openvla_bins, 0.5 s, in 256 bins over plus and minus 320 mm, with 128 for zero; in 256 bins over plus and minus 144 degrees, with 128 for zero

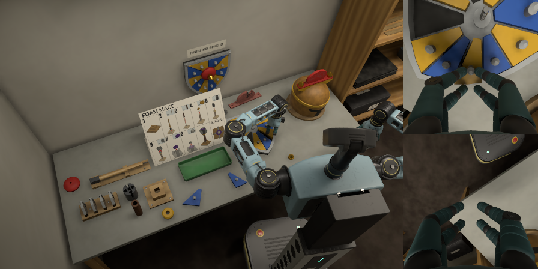R 802 19 1647, 1 56 83, -98 -16 12, 22, tips 19 -19 131, 19 19 131, -19 19 131, -19 -19 131. L 370 -21 1774, 1 57 82, 29 -79 54, 12, tips 19 14 131, 19 -14 131, -19 -13 131, -19 13 131. Base. Camera 1515, 0 -56 -83

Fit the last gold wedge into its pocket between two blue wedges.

128 128 128 128 128 128 50 128 128 128 128 128 128 128 128 128 128 128 128 128 130 131 128 128 128 20 128 128 128 128 128 128 128 128 128 128 128 128 128 128 128
